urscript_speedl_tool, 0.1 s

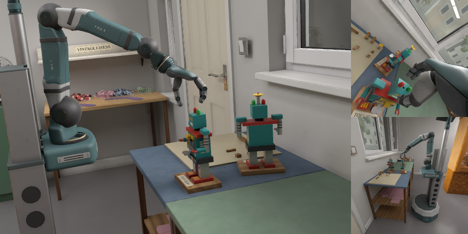R 32 260 1392, 10 99 -14, 100 -10 0, 57, tips 15 11 124, 24 82 125, 6 84 125. Base. Camera 557, -2 22 98, 100 8 0

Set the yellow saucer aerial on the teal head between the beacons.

speedl(in_tool([-0.033, 0.034, 0.043, 0.10, -0.37, -0.50]), a=5)
rq_move(103)
set_thumb([0.000, 0.000, 0.000])
set_index([0.000, 0.000, 0.000])
set_middle([0.000, 0.000, 0.000])
set_base([0.000, 0.000, 0.00])
